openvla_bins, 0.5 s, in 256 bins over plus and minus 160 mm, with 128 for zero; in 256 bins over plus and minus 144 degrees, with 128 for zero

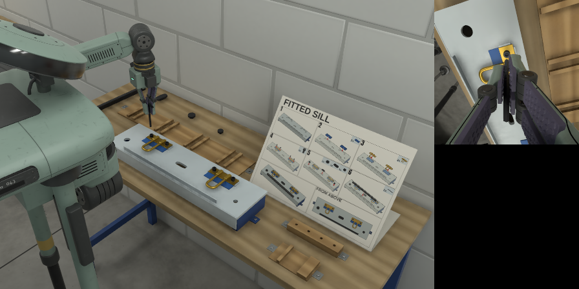R -225 -118 1528, -1 81 59, 83 -32 45, 5. Base. Camera 976, 1 -81 -59

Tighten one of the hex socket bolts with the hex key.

127 127 126 128 111 116 0 128 128 128
